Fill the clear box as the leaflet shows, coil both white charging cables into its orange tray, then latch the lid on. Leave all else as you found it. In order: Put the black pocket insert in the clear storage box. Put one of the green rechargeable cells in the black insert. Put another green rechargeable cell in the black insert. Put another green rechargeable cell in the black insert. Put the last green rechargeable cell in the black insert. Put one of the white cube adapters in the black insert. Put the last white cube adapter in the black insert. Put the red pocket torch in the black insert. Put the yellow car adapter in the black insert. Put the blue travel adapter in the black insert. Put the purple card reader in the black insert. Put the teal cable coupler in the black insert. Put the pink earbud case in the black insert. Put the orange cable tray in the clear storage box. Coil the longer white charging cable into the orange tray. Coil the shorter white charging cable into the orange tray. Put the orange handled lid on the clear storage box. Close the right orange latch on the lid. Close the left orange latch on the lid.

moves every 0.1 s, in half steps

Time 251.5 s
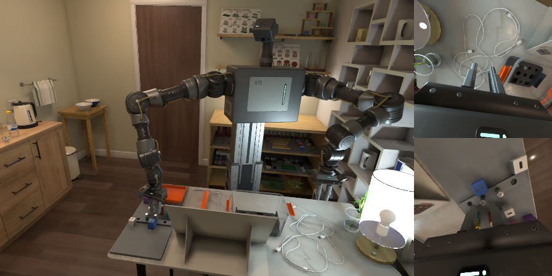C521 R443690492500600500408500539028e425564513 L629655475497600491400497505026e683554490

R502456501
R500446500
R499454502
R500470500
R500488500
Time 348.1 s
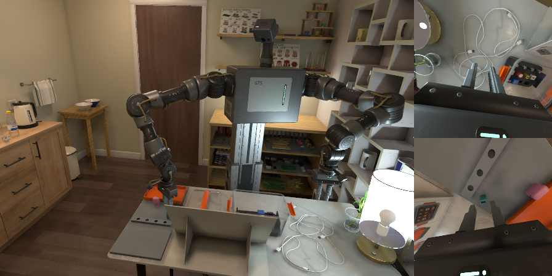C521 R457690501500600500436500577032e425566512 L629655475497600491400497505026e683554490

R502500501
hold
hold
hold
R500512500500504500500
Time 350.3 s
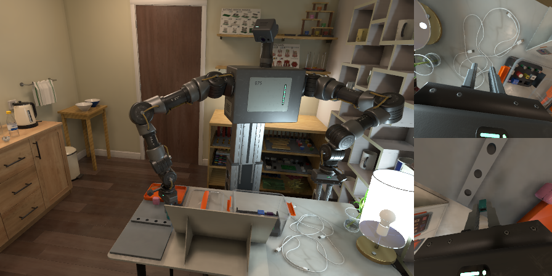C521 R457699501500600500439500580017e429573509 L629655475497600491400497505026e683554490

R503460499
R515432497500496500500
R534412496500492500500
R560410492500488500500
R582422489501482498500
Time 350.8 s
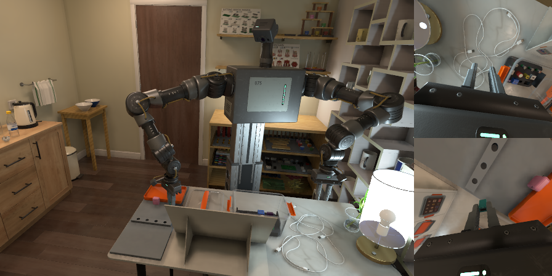C521 R463683500500600500436500577017e425564512 L629654476497600491400497505026e683554490

R598442485501478498500e529500445
R608456483502478501500
R613464483502476501500
R614468486500476500500
R615470492500476500500
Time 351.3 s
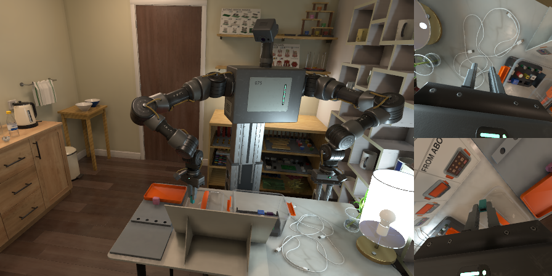C521 R490671496500600500422500562017e437567494 L629655475497600491400497505026e683554490

R618472495500476500500e616522389
R617478500500476500500e636516391
R615482503500476500500e647516404
R617486509502476501500e656520420
R617490513502476501500e661518435
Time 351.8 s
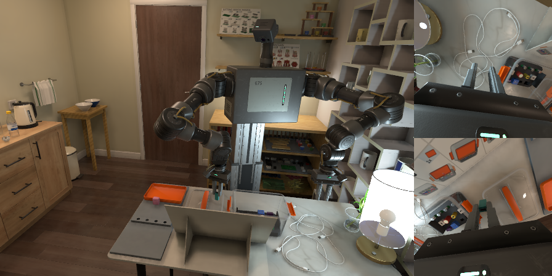C521 R519666497500600500410500545017e470573469 L629655475497600491400497505026e683554490

R616492518500476500500
R618496523500474500500e670502460
R614504526502476501500e666494475
R614514526503476502500
R605534525509478505500
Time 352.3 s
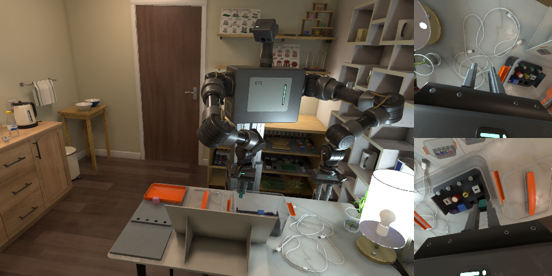C521 R549666502499600501403499524017e511574460 L629655475497600491400497505026e683554490

R592556524514480508500
R568580522521484512500
R545596518524488514500
R521594512524492514500
R508576507519496511500
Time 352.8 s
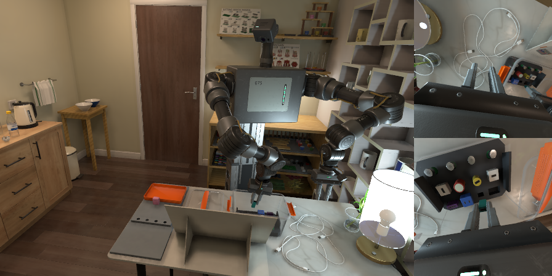C521 R565686507487597518402485510017e528588468 L629655475497600491400497505026e683554490

R501546503510498506500
R499524502505500503500
hold
hold
hold
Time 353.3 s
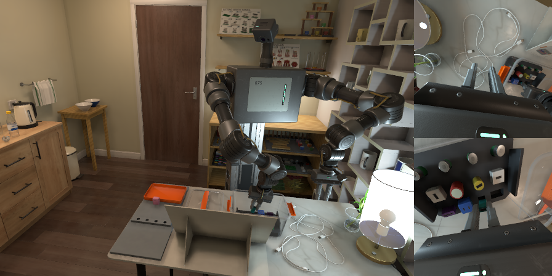C521 R565692507484596524402481508017e530592470 L629655476497600491400497505026e683554490

R500502500
R499506502
R499510502
R499512502
R500512500
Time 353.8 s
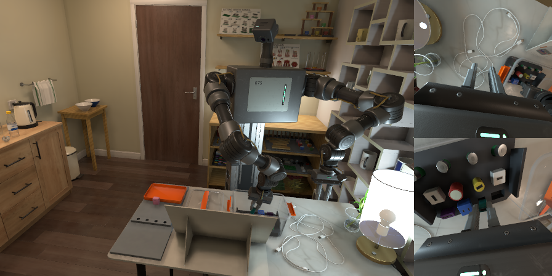C521 R565694507484596524402481508017e530593471 L629655476497600491400497505026e683554490

R500512500
R501508498
R504504498
R505500496
R505500496498500499500
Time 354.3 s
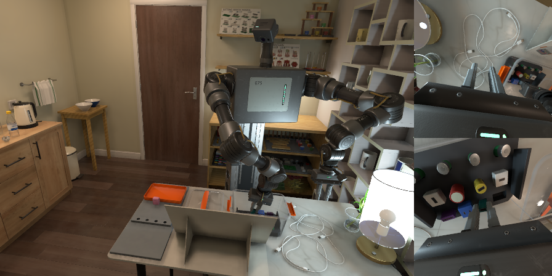C521 R565696507483596524402481508017e531594472 L629655476497600491400497505026e683554490

R501500498491500495500
R500502500485500489500
R496502502483502486500
R495502504483502486500
R494502506485500487500
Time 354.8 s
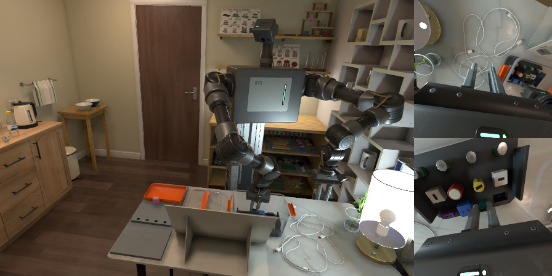C521 R565696507493599511401492511017e526595471 L629655476497600491400497505026e683554490

R496506507485500489500
R497508505487500490500
R497510505491500492500
R496510502492500493500
R496510502
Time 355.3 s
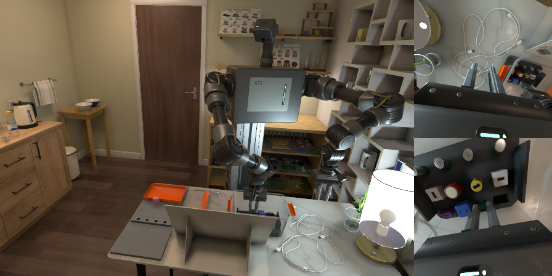C521 R564698508500600502401500511017e522598472 L629655476497600491400497505026e683554490

R499510502
R500512500
R500512500
hold
hold
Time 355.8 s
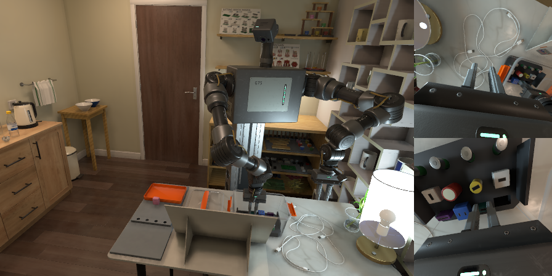C521 R564701508500600502401500511017e522599473 L629655476497600491400497505026e683554490

hold
R500500500500500500510
R500500500500500500506
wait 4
R500498500
R500478500
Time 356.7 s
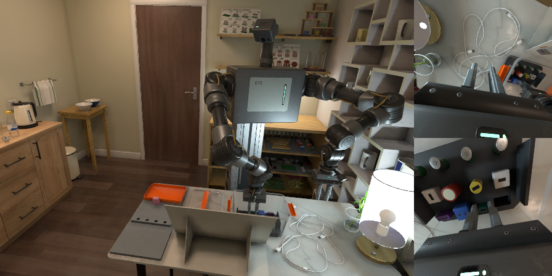C521 R564701508500600502401500511023e522599473 L629655475497600491400497505026e683554490

R499450502
R491420500497500501500
R477402501497500501527
R453402498
R429416499499500502500e464440466
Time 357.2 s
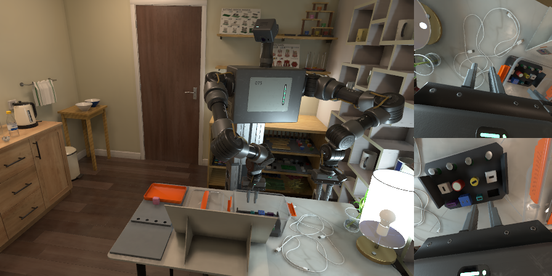C521 R559681508501600500401501511024e520589466 L629655476496600491400497505026e683554490

R406440500e440452473
R392462501
R383484500
R383494500
R384502506500502500500
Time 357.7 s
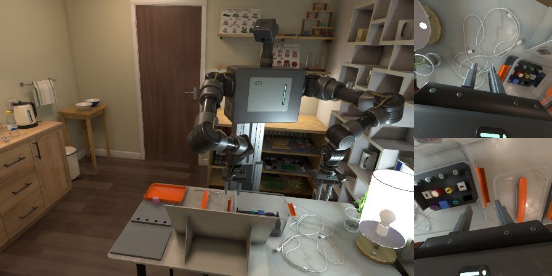C521 R533672508500600500401500511050e495582464 L629655475497600491400497505026e683554490

R385504508e330506553
R385508513e319504577
R381510515
R386512518
R388512519
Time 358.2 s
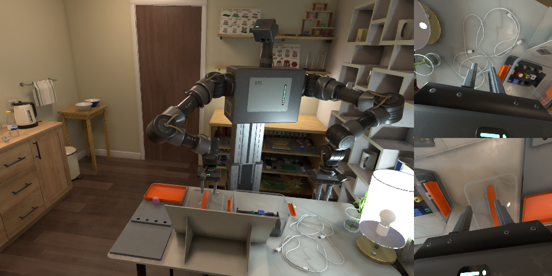C521 R504674511500600500401500512050e452580484 L629655475497600491400497505026e683554490

R389514525
R389516529
R391518530
R389518529
R392518528498502499500
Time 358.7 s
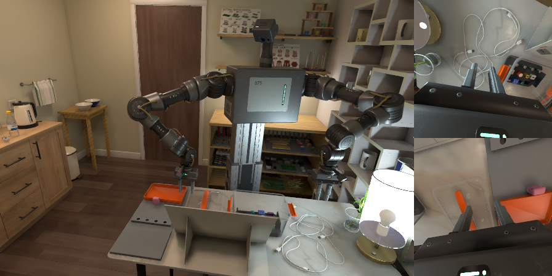C521 R475679519500600500401500512050e425568515 L629654476497600491400497505026e683554490

R391518530
R391518530
R390518532
R393520531
R396522529
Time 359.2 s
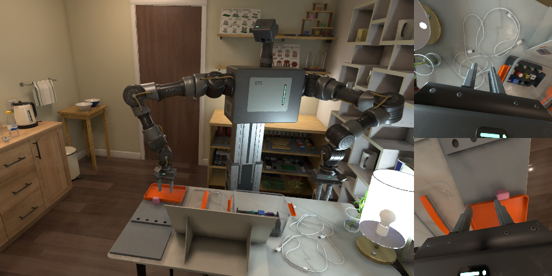C521 R447684527500600500401500513050e418557529 L629655476497600491400497505026e683554490

R424528521
R455534511
R484526505
R495512502
hold
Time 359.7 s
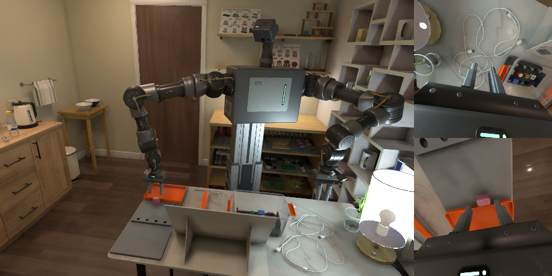C521 R436690529500600500401500513050e418559529 L629655475497600491400497505026e683554490

hold
hold
R500518500500504500500
R500536500500506500500
R502542501
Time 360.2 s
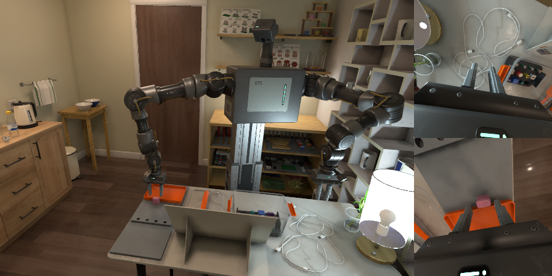C521 R436693530500600500401500515050e419562528 L629655476497600491400497505026e683554490

R500536500500504500500
R500524500
hold
R501502503
hold
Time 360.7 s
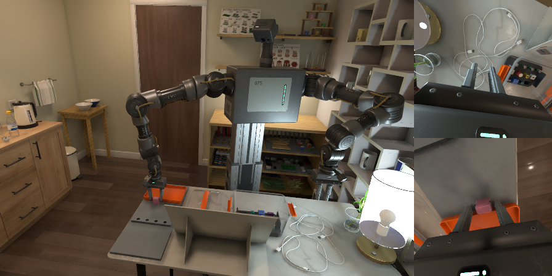C521 R436699530500600500401500517050e421568526 L629655476497600491400497505026e683554490

hold
hold
R500500500500500500460
R500500500500500500460
R500500500500500500460
R500500500500500500464
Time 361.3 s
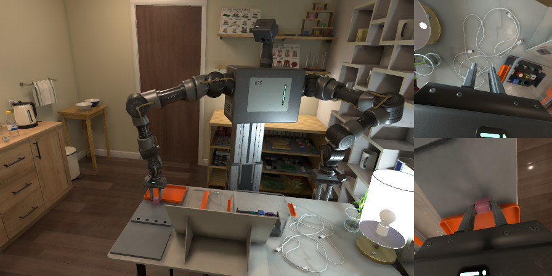C521 R436699530500600500401500517035e421568525 L629655476497600491400497505026e683554490

hold
hold
R501486498
R501462498
R512434495
R527414488
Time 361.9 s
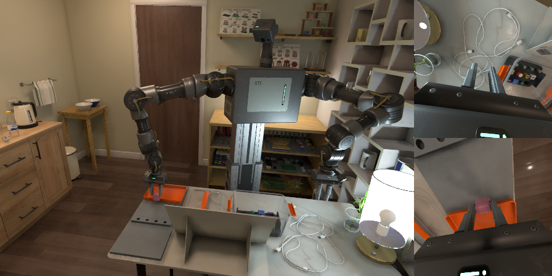C521 R438690529500600500401500517035e419561528 L629655475497600491400497505026e683554490

R551416476
R575432465500498500500
R592454456
R599468451503498499500
R600476449
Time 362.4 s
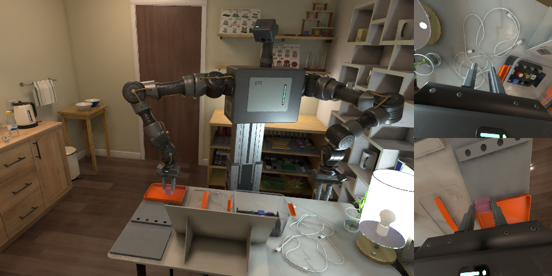C521 R458676519500600500401500516035e418555529 L629655476497600491400497505026e683554490

R602478450
R601478452500498500500
R602478450
R599478451
R602478450
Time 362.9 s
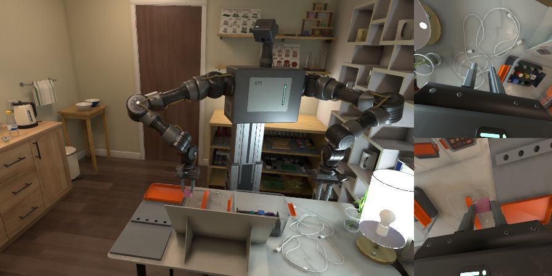C521 R483670506500600500401500515035e426568511 L629654476497600491400497505026e683554490

R605478453
R605480461502498501500e599538382
R607482469e616528380
R611484478499498502500e635512376
R613486491e654496378
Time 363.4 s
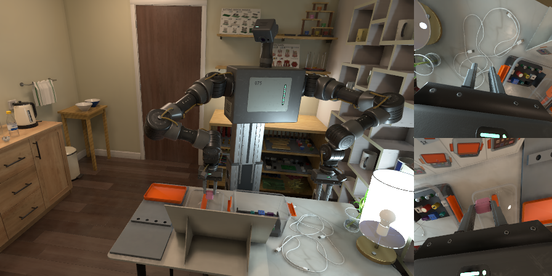C521 R510665498500600500401500513035e452576482 L629654475497600491400497505026e683554490

R614490502e672482388
R611494515e673490414
R612496525502498501500e676494437
R610500533e676498457
R607508535502498501500e663506480
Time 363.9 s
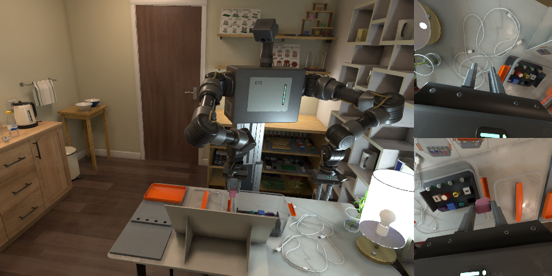C521 R539665503500600500401500512035e496574461 L629655475497600491400497505026e683554490

R595528535505498503500e624530501
R579558531511498504500e577552518
R552586522516500504500e530568528
R523600513519500506500e492578535
R503594506518500505500
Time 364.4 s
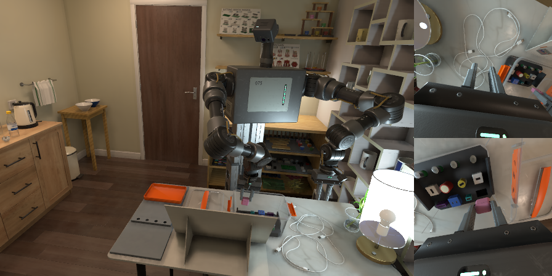C521 R553683509494599512401492511035e514587465 L629655475497600491400497505026e683554490

R495574504513500505500
R497548501508500502500
R499522502
R500506500
hold
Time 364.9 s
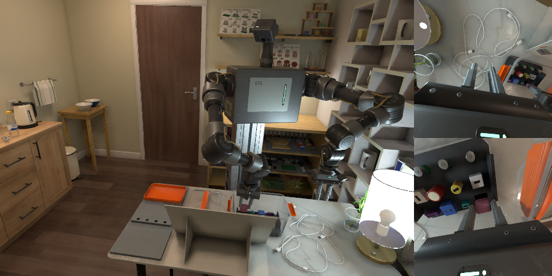C521 R553691509492598517401490511035e512594469 L629655476497600491400497505026e683554490

hold
hold
hold
hold
R502504501
R501508498
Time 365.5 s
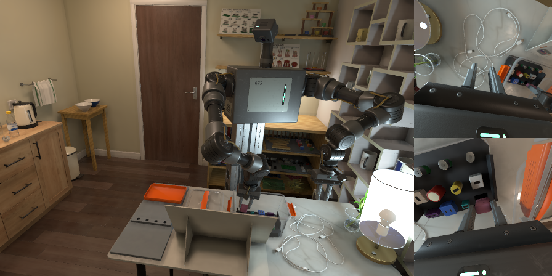C521 R553692509492598517401490511035e512595469 L629655476497600491400497505026e683554490

R501512498
R501512498500498500500
R503512499
R503510499
R503504499
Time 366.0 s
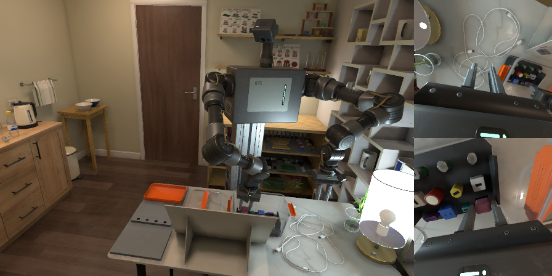C521 R553695508492598517401490510035e513596470 L629655475497600491400497505026e683554490

R502502497
R503500495
R504500498498500499500
R503500499492500498500
R501502503486500497500
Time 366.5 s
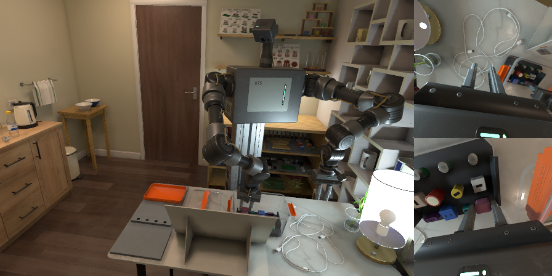C521 R554695508492599515401491510035e513596470 L629655475497600491400497505026e683554490

R500504504485500494500
R499506506487500495500
R497506505489500496500
R498508503490500497500
R498510503
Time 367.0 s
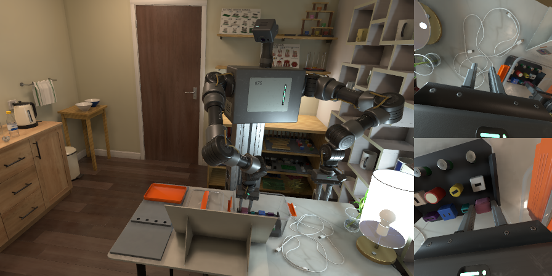C521 R553697509496600504401496511035e513599472 L629655475497600491400497505026e683554490

R498510503497500498500
R499510502
R499510502
R500512500
R500510500
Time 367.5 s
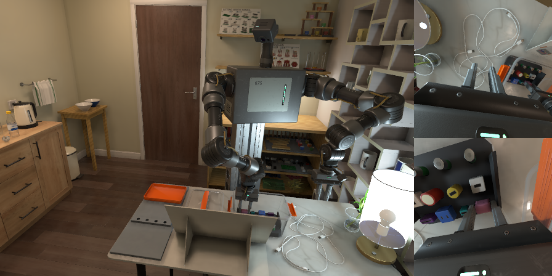C521 R553699509497600502401497511035e512601473 L629655475497600491400497505026e683554490

hold
hold
R500502500500500500510
R500502500500500500506
hold
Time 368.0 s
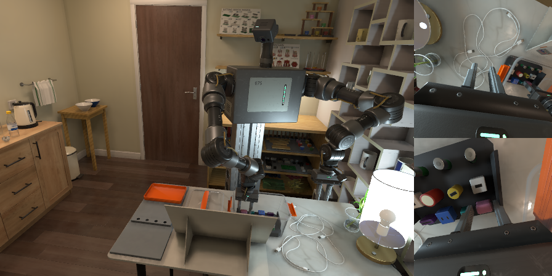C521 R553700509497600502401497511043e512601473 L629655475497600491400497505026e683554490

hold
hold
hold
R500490500
R500464500
R500434500498500499500
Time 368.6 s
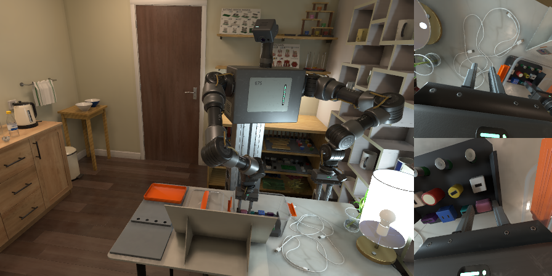C521 R553697509497600502401497511041e512600472 L629655475497600491400497505026e683554490

R497406498497502498500e511444465
R485396494498506496483e501432462
R459402484499516497500
R430424474498528499500
R406458467500536500500
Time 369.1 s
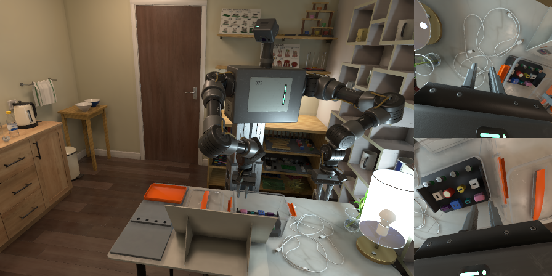C521 R546674506500600500402500521024e506585464 L629655476496600491400497505026e683554490

R395484466500540500500
R392498467500542500500
R394500472500542500500
R397502483500540500500e362472544
R398502493500540500500e372472556
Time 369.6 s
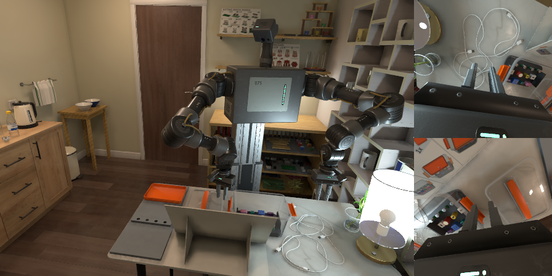C521 R520672499500600500416500554024e470578470 L629655475497600491400497505026e683554490

R397502504500542500500
R400502514500542500500
R400504526500542500500
R403504537500540500500
R403504549500540500500
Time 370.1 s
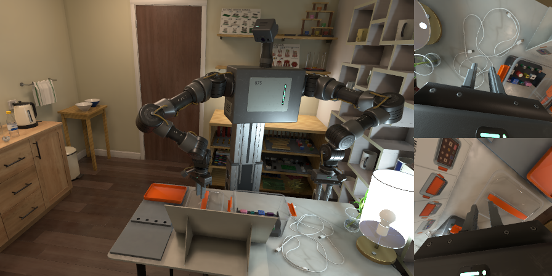C521 R494673503500600500441500581024e440572491 L629655475497600491400497505026e683554490

R405504554500542500500
R405504559500542500500
R405506559500540500500
R405506559500540500500
R404506556500542500500
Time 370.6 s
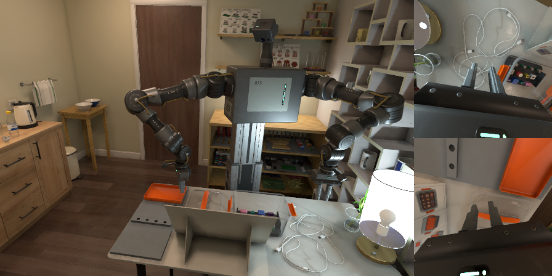C521 R470675518500600500473500596024e422562519 L629655476497600491400497505026e683554490

R406504557500542500500
R406510557500540500500
R409520554498538499500
R421532547498534499500
R451542530500520500500
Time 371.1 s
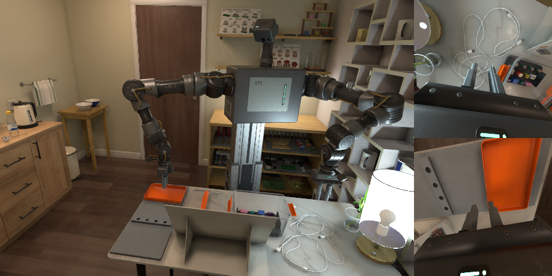C521 R447679531500600500508500600024e417552533 L629654476497600491400497505026e683554490

R480542511500508500500
R496528502
hold
hold
hold
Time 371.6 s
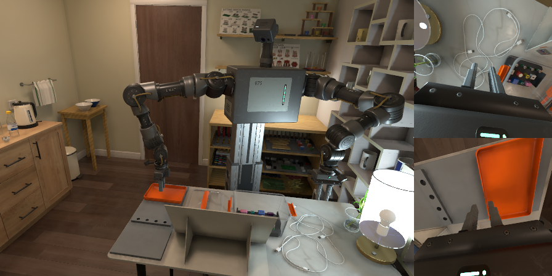C521 R444685533500600500511500599024e418557531 L629655475497600491400497505026e683554490

R500500500
hold
hold
hold
R499518502500502500500
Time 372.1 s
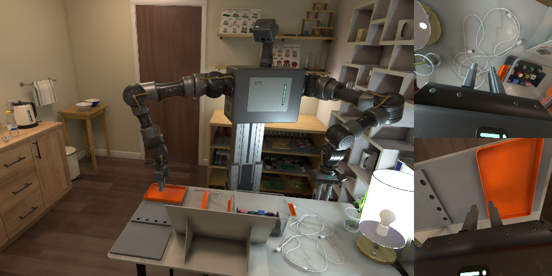C521 R444685533500600500511500599024e418557531 L629655475497600491400497505026e683554490

R497540505
R496558507e514552480
R494562506500502500500e516558484
R497558505e517556487
R499546502
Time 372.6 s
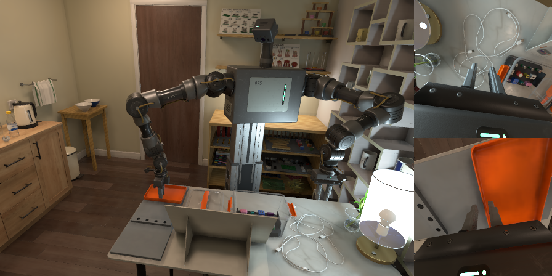C521 R443698534501600500513500599024e421569526 L629655475497600491400497505026e683554490

R501536503
R500528500
R501518498
R500508500
hold
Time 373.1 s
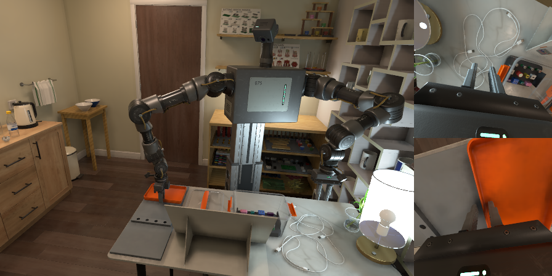C521 R443704534501600500513500599024e423575524 L629655475497600491400497505026e683554490

hold
hold
R500500500502500501476
hold
hold
hold
